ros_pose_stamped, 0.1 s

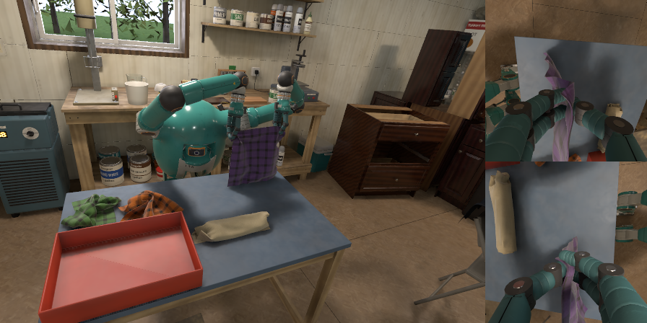R 348 88 251, 22 -13 -97, -98 -3 -22, 0, tips 0 -2 145, 12 0 145, -12 5 148. L 349 325 261, 22 -7 -97, 98 1 22, 0, tips 0 8 146, 12 -4 147, -12 -4 148. Base. Camera 1330 -352 689, -79 40 -46, 40 91 11
right_pose: {position: {x: 0.3482, y: 0.0877, z: 0.2508}, orientation: {x: -0.707, y: 0.695, z: -0.126, w: 0.031}}
right_gripper: {position: 0.0000}
right_thumb: {thumb_x: 0.0000, thumb_y: -0.0021, thumb_z: 0.1452}
right_index: {index_x: 0.0115, index_y: -0.0004, index_z: 0.1451}
right_middle: {middle_x: -0.0115, middle_y: 0.0052, middle_z: 0.1477}
left_pose: {position: {x: 0.3489, y: 0.3253, z: 0.2609}, orientation: {x: 0.701, y: 0.704, z: 0.053, w: 0.100}}
left_gripper: {position: 0.0000}
left_thumb: {thumb_x: 0.0000, thumb_y: 0.0081, thumb_z: 0.1461}
left_index: {index_x: 0.0115, index_y: -0.0042, index_z: 0.1471}
left_middle: {middle_x: -0.0115, middle_y: -0.0038, middle_z: 0.1476}
base: {forward: 0.0000, left: 0.0000, turn_left: 0.000}

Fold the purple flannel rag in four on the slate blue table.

right_pose: {position: {x: 0.3666, y: 0.0873, z: 0.2387}, orientation: {x: -0.709, y: 0.696, z: -0.115, w: 0.022}}
right_thumb: {thumb_x: 0.0000, thumb_y: 0.0192, thumb_z: 0.1321}
right_index: {index_x: 0.0115, index_y: -0.0139, index_z: 0.1371}
right_middle: {middle_x: -0.0115, middle_y: -0.0137, middle_z: 0.1372}
left_pose: {position: {x: 0.3673, y: 0.3252, z: 0.2489}, orientation: {x: 0.700, y: 0.708, z: 0.055, w: 0.081}}
left_thumb: {thumb_x: 0.0000, thumb_y: -0.0151, thumb_z: 0.1327}
left_index: {index_x: 0.0115, index_y: 0.0136, index_z: 0.1377}
left_middle: {middle_x: -0.0115, middle_y: 0.0156, middle_z: 0.1372}
base: {forward: -0.0001, left: 0.0000, turn_left: 0.000}
